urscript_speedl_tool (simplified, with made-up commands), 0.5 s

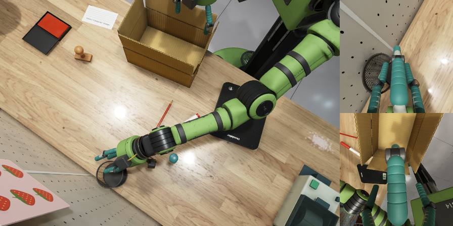R 86 617 439, 0 100 0, -32 0 95, 102. L -190 813 53, -78 59 -21, -26 0 97, 42. Camera 897, 1 97 25, 100 -1 0

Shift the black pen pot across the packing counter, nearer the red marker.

right: speedl(in_tool([0.000, 0.000, 0.000, 0.00, 0.00, 0.00]), a=5)
right: rq_move(0)
left: speedl(in_tool([0.000, 0.001, 0.001, 0.00, 0.00, 0.00]), a=5)
left: rq_move(255)
